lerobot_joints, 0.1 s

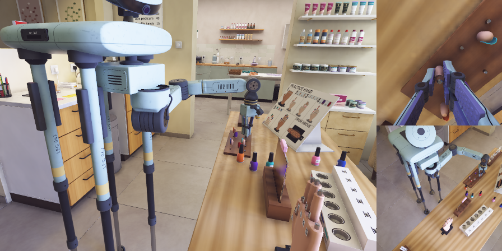R joints -108 95 85 90 84 95 55, 485 488 47, 0 0 -100, -62 -79 0, 13. Torso joints 604. Base. Camera 655 -613 451, -40 86 -33, 90 43 2
{"j1.pos": -107.5, "j2.pos": 95.3, "j3.pos": 85.1, "j4.pos": 90.2, "j5.pos": 84.4, "j6.pos": 94.9, "j7.pos": 54.9, "grip.pos": 11, "t1.pos": 603.9, "forward.pos": 0.0, "left.pos": 0.0, "turn_left.pos": 0.0}

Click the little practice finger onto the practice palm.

{"j1.pos": -107.4, "j2.pos": 97.1, "j3.pos": 83.5, "j4.pos": 89.7, "j5.pos": 82.7, "j6.pos": 96.6, "j7.pos": 55.0, "grip.pos": 0, "t1.pos": 603.9, "forward.pos": 0.0, "left.pos": 0.0, "turn_left.pos": 0.0}
